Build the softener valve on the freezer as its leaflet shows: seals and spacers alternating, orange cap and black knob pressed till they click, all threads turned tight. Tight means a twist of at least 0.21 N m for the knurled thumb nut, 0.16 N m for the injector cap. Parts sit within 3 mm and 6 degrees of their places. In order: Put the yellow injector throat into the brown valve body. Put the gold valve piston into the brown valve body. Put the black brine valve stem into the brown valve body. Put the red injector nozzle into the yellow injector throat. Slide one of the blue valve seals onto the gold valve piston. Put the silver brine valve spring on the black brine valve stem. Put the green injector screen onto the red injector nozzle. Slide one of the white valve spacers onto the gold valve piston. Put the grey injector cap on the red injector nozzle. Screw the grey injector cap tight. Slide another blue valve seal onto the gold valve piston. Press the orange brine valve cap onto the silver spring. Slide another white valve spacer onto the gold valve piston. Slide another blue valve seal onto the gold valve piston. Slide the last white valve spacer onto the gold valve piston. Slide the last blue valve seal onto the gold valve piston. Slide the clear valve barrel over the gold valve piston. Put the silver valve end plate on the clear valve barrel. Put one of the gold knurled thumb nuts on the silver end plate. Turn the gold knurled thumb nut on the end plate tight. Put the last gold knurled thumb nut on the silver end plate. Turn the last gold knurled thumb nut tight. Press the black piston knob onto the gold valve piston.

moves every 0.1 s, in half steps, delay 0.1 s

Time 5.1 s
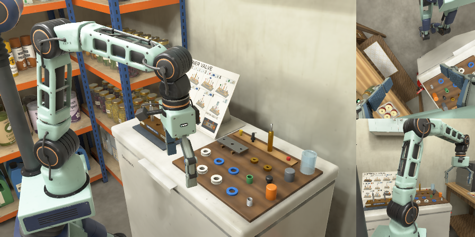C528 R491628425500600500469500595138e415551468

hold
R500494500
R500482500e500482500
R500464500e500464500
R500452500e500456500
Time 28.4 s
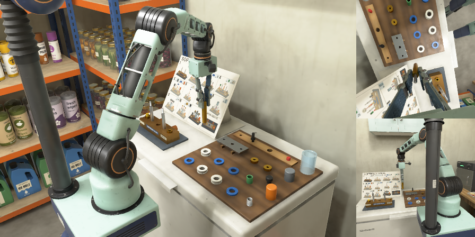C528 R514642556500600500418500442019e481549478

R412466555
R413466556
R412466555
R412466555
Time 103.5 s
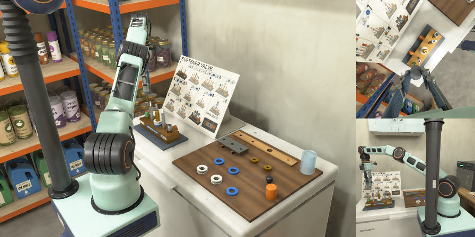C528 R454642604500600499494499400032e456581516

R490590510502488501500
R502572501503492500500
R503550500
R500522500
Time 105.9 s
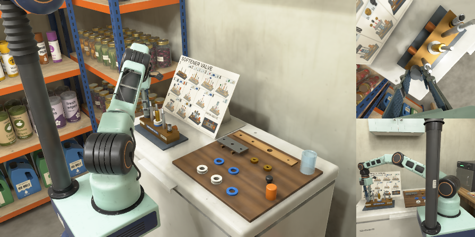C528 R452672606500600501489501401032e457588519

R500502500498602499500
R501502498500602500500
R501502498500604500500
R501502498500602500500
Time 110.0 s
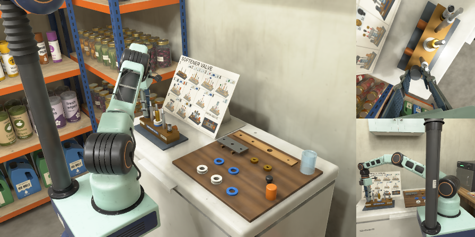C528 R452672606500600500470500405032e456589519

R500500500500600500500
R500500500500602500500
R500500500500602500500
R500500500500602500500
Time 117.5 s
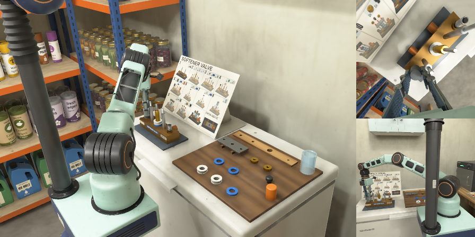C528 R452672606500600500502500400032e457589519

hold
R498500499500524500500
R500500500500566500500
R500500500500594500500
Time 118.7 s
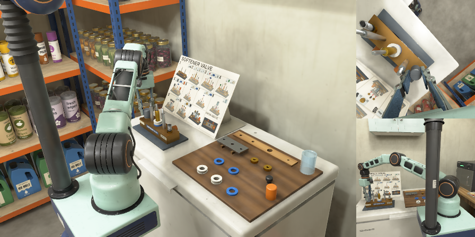C528 R452672606500600500400500500032e451587519

R502500501500538500500
hold
hold
R502500501500500500510
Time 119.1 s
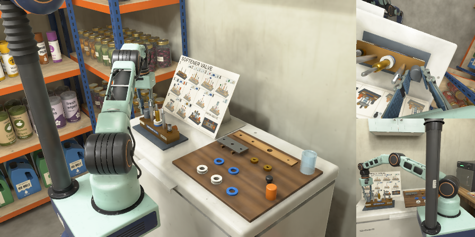C528 R452672606500600500407500536032e450587520

hold
hold
hold
R498500499500492500500
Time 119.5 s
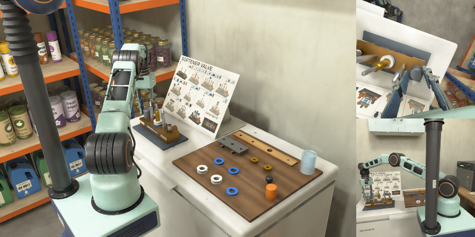C528 R453672606500600500407500536042e450588520

R498500499500456500500
R500500500500418500500
R500500500499402502500
R500500500499398502500
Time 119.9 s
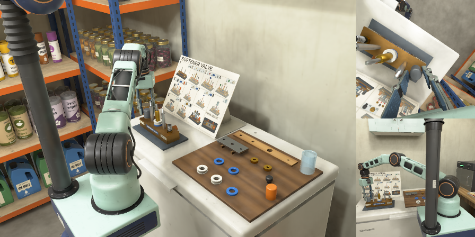C528 R452672606500600500400500504042e451587520

R500500500500396500500
R498500499500398500500
R500500500500400500500
R500502500500400500500
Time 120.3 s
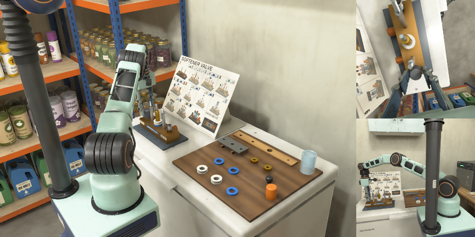C528 R452672606500600500427500432042e454588520

R498500499500400500500
R500500500500406500500
R502500501502442501500
R500500500502478501500
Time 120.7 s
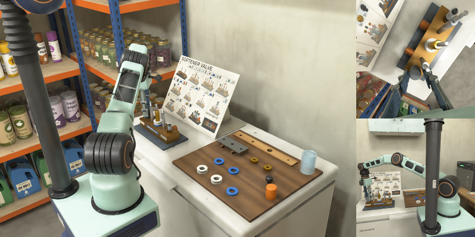C528 R452672606500600500493500400042e456589520

R500498500500496500500
hold
hold
R500500500500502500460
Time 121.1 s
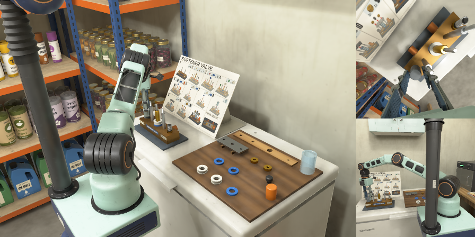C528 R452672606500600500503500400042e457589519

R500500500500502500460
R500500500500500500461
hold
hold
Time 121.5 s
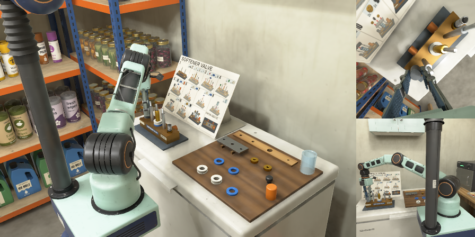C528 R452672606500600500502500400033e457589520

hold
R500500500500508500500
R500500500500544500500
R500500500500582500500
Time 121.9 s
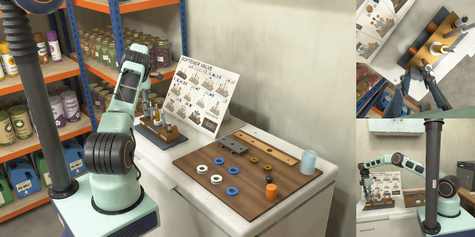C528 R452672606500600500500500400032e457589520

R498500499500598500500
R500500500498602499500
R500500500498602499500
R501500498500602500500
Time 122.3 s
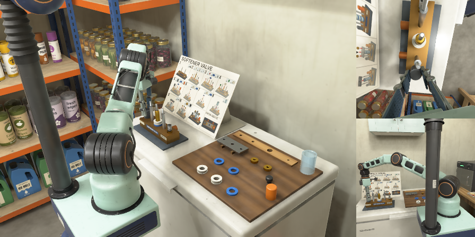C528 R452672606500600500436500423032e454589520

R501500498500602500500
R500500500498602499500
R500500500498602499500
R500500500500596500500
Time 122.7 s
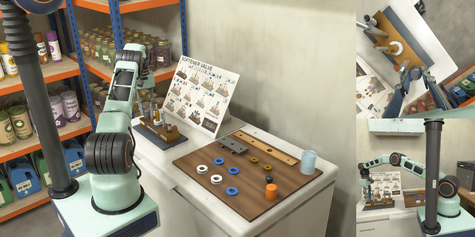C528 R452673606500600500400500490032e452588520

R501500498500560500500
hold
hold
hold
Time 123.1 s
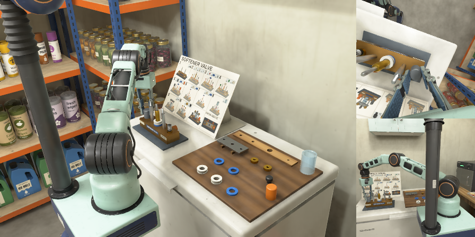C528 R452673606500600500406500535032e450587520

R501500498500500500510
hold
R500500500
hold
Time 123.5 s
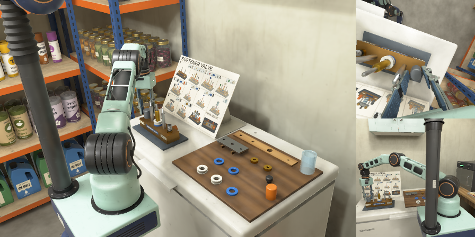C528 R452673606500600500407500536042e450587519

R500500500500476500500
R500500500500436500500
R500500500500408500500
R500500500500398500500
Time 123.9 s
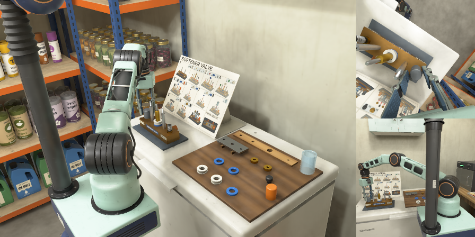C528 R452673606500600500400500504042e451588520

R500500500500396500500
R500500500500398500500
R499500502500400500500
R500500500500398500500
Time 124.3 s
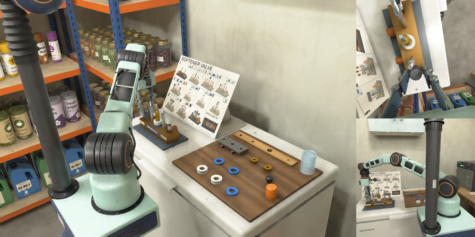C528 R452673606500600500426500433042e453588520

R500500500500396500500
R500500500500398500500
R500500500500422500500
R500500500499464502500
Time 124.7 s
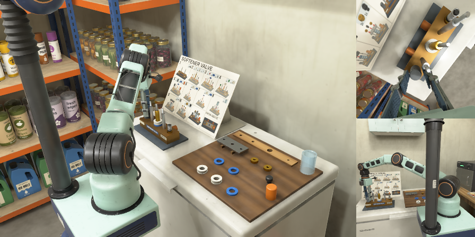C528 R452673606501600500493500400042e456589520

hold
hold
hold
R498500499503500500460
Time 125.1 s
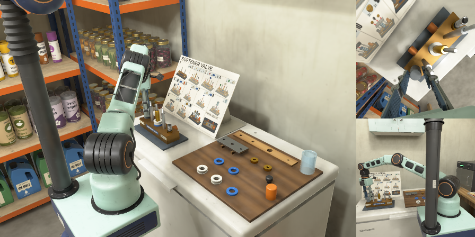C528 R452673606500600499502499400042e456590520

R500500500502500501460
R500500500500500500460
R501502498
hold
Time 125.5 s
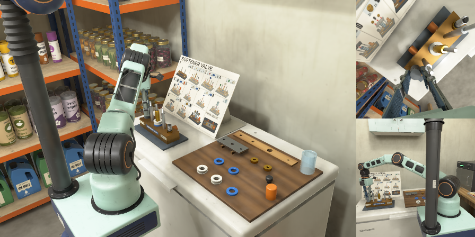C528 R452672606500600500503500400033e457589519

hold
R501502498498524499500
R501502498498566499500
R501502498498594499500
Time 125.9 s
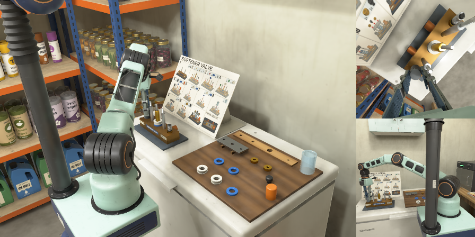C528 R452672606500600500488500401032e456589519

R501502498498600499500
R501502498498602499500
R501502498498604499500
R501502498500602500500
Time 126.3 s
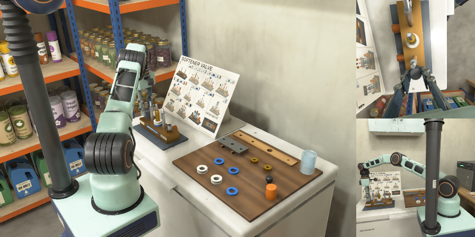C528 R452672606500600500423500437032e454588519

R501502498499604502500
R501502498497604500500
R501502498497600500500
R501502498500580500500
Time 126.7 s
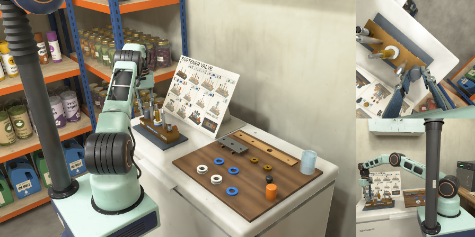C528 R452672606500600500401500510032e451588520

R501502498500536500500
hold
hold
R501502498500500500510
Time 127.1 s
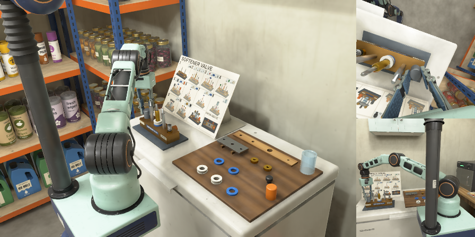C528 R452673606500600500407500536032e450587520

R501502498500500500509
hold
hold
R497498500500492500500
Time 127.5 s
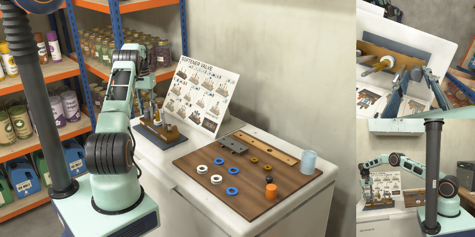C528 R453673606500600500407500536042e450587519

R497500500500456500500
R500500500500418500500
R502500501500400500500
R500500500500396500500
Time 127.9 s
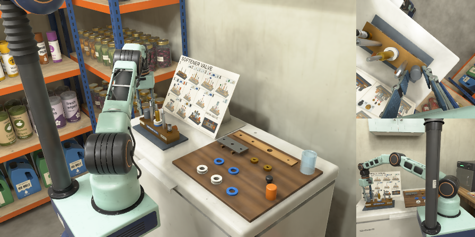C528 R452673606500600500400500494042e451587519

R500500500500398500500
R500500500500400500500
R500500500500400500500
R500500500500398500500
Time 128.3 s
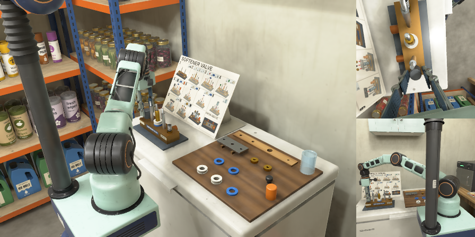C528 R452673606500600500433500426042e454588519

R500500500500396500500
R500500500500404500500
R500500500500442500500
R500500500500480500500
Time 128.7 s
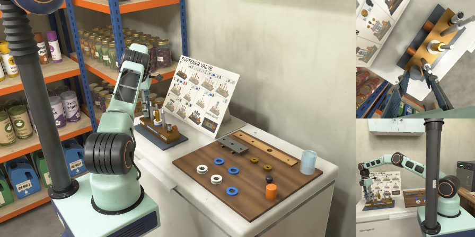C528 R452673606500600500499500400042e456589519

hold
hold
R500500500500502500460
R500500500500502500460
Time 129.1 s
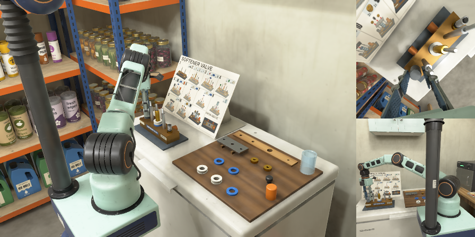C528 R452673606500600500502500400042e457589519

R500500500500500500460
hold
hold
hold
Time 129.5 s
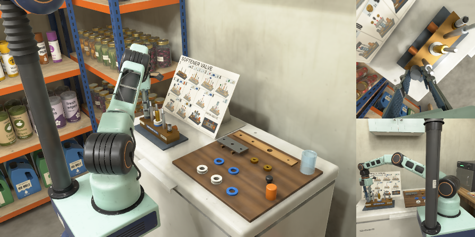C528 R452673606500600500502500400032e457589519

R500500500500508500500
R500500500500544500500
R500500500500582500500
R500500500500598500500
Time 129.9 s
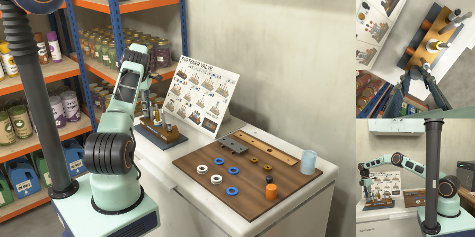C528 R452673606500600500479500402032e456589520

R500500500500600500500
R500500500500602500500
R500500500500602500500
R500500500500602500500
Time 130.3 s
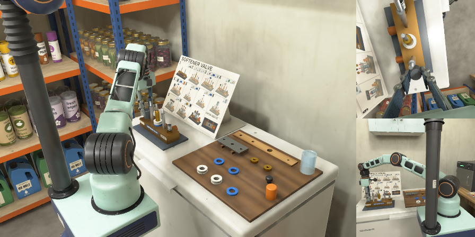C528 R452673606500600500417500444032e454588519

R500500500498604499500
R500500500498602499500
R500500500500596500500
R502500501500558500500
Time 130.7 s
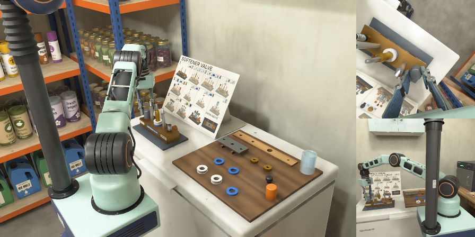C528 R452673606500600500402500519032e451588520

R502500501500520500500
hold
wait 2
R500500500500500500510
hold
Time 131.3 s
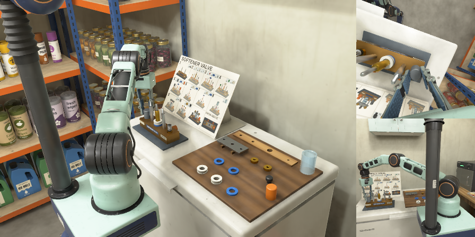C528 R452673606500600500406500535032e450588520

hold
R500500500
R500500500500492500500
R500502500500456500500
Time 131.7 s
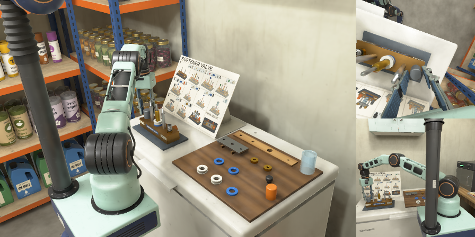C528 R452673606500600500406500535042e450588520

R500502500500418500500
R500500500500402500500
R500500500500398500500
R501500498500398500500
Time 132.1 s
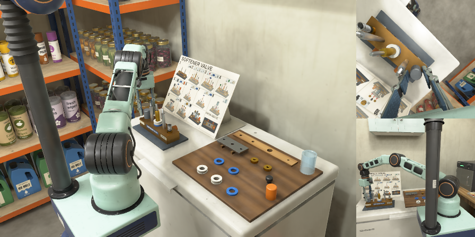C528 R452673606500600500401500484042e452588520

R501500498500400500500
R500498500500398500500
R500500500500398500500
R498502499500398500500
